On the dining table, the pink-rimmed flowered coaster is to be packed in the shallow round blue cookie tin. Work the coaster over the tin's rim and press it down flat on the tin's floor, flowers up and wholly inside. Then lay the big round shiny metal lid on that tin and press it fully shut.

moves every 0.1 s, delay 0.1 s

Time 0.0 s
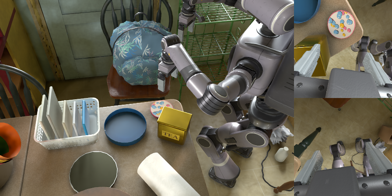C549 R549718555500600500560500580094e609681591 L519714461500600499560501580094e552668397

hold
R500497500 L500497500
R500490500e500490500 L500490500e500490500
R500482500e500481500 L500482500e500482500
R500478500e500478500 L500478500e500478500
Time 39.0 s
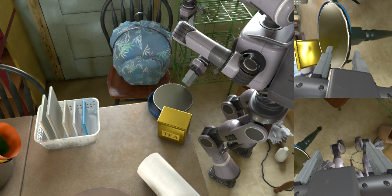C549 R549708555500600500560500580094e609671591 L546749494440558445542582539044e537670493

hold
hold
L503500492500507500500
L506500485500513500500
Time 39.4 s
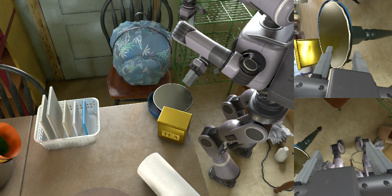C549 R549708555500600500560500580094e609671591 L546749494439558445542582539044e536670492

L502499483500512500500
L494500486500507500500
L488500488
L486500490
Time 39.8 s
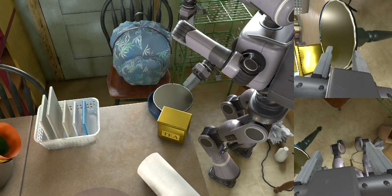C549 R549708555500600500560500580094e609671591 L546749487432558455548582532044e536668491

L485500490
L486500491
L491500494
hold
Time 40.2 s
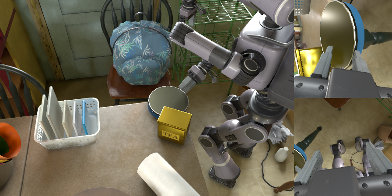C549 R549708555500600500560500580094e609671591 L540749483432558455548582532044e533666485

hold
hold
L500493500503498496460
L499486499506496491460
L492488493508492488460
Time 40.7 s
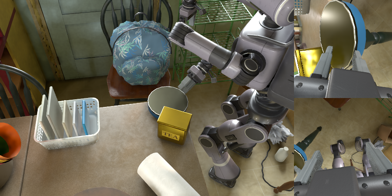C549 R549708555500600500560500580094e609671591 L540748483433560455549580534044e532664482

L486494489509489488471
L482498486510488489500e487500432
L481500486511488489500e489515427
L479503484511488489500e493527422
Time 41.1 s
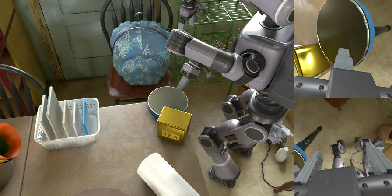C549 R549708555500600500560500580094e609671591 L535745479452576456556565551000e527659458

L478506482511488489500e501532425
L478509481512489490500e509533431
L479510482512489492500e514532440
L483511485510492494500e515526457
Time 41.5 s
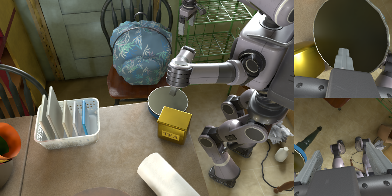C549 R549708555500600500560500580094e609671591 L525747471472589464554546570000e527671426

L488513490506495496500e510517475
L494513495503497498500
L499513499
L501509500
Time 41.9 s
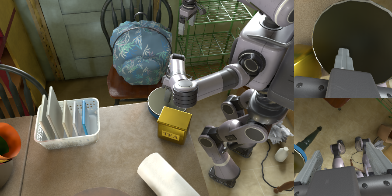C549 R549708555500600500560500580094e609671591 L520752466482594471550534579000e531680413

hold
hold
L498503501
L497503501
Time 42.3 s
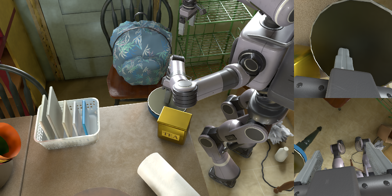C549 R549708555500600500560500580094e609671591 L520753466481594471550535579000e531680414

L497507501
L499510500
L500514499e499509500
L501518499
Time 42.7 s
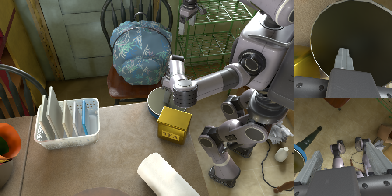C549 R550708555499600500560500580094e609671591 L520753466481594471550535579000e531680414

L501519499
L501517499
L500511499
L499505499
